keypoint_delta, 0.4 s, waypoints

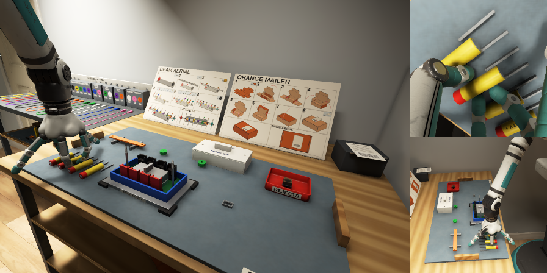R -382 314 517, 0 100 0, 88 0 -47, 28, tips 0 -22 146, 112 -36 130, 13 18 146, -13 18 146, -112 -36 129. Base. Camera 338, 2 38 92, 100 -5 0

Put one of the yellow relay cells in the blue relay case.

R500499500507499497493499505t500504500i500500500m499497500r503496500l501500501 B500500500
